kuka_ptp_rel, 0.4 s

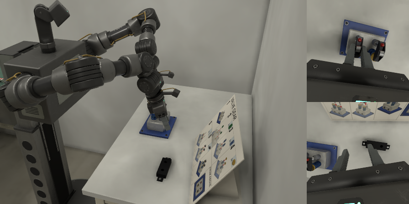R joints 115 11 -109 89 -66 8 -31, 617 -64 182, 32 12 -94, 36 -93 0, 50. L joints 118 26 -114 118 -68 3 0, 517 186 131, 24 1 -97, 1 -100 0, 16. Torso joints 723. Base. Camera 848 -981 830, -26 83 -50, 95 30 0

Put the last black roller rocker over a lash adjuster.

R: PTP_REL {A1 -0.02, A2 0.00, A3 -0.02, A4 -0.07, A5 0.01, A6 0.03, A7 -0.06}
L: PTP_REL {A1 -0.19, A2 -0.07, A3 -0.05, A4 -0.11, A5 0.05, A6 -0.16, A7 -0.02}
L: GRIP(31.1)
